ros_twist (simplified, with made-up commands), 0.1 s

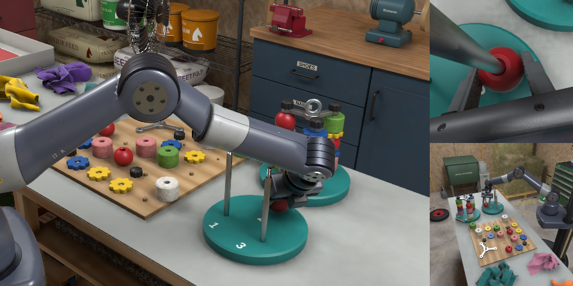R 678 -83 58, 12 59 -80, 98 -20 0, 49. Base. Camera 49 -909 719, 43 78 -45, 88 -47 4

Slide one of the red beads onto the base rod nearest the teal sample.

twist: {linear: {x: 0.000, y: 0.000, z: -0.006}, angular: {x: 0.00, y: 0.00, z: 0.00}}
gripper: {position: 0.066}
cmd_vel: {linear: {x: 0.000, y: 0.000}, angular: {z: 0.00}}
